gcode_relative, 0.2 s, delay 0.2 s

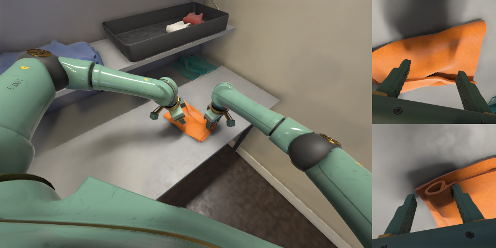R 545 11 32, 11 5 -99, -84 55 -7, 56. L 512 169 76, 34 -11 -93, 74 65 20, 71. Base. Head 17 54. Camera 135 22 566, 56 17 -81, 30 -96 0

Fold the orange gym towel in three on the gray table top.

T2 G91 G1 X-5.5 Y-5.1 Z-2.5 A-3.8 B0.1 C5.4 S74.6
